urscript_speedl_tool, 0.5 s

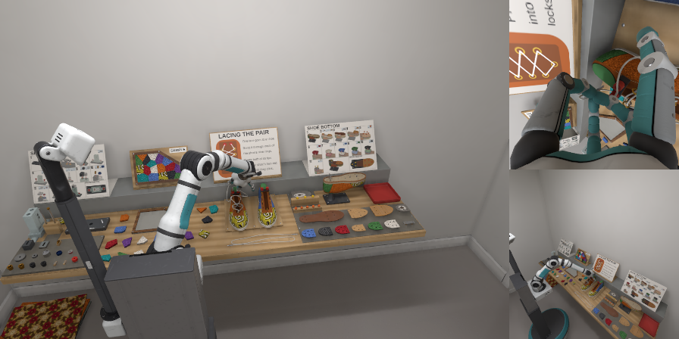R -146 1023 1521, -29 73 62, -63 35 -70, 0, tips 0 -8 133, 91 -30 144, 5 3 130, -6 8 134, -93 -30 144. Base. Camera 1203, -3 53 85, 100 5 0

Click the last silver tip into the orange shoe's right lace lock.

speedl(in_tool([0.026, 0.025, -0.011, 0.00, -0.24, 0.27]), a=5)
rq_move(255)
set_thumb([0.000, -0.007, 0.009])
set_index([-0.003, 0.002, 0.002])
set_middle([0.003, 0.005, 0.007])
set_ring([-0.003, 0.006, 0.007])
set_little([0.005, 0.002, 0.003])
set_base([0.000, 0.000, 0.000])
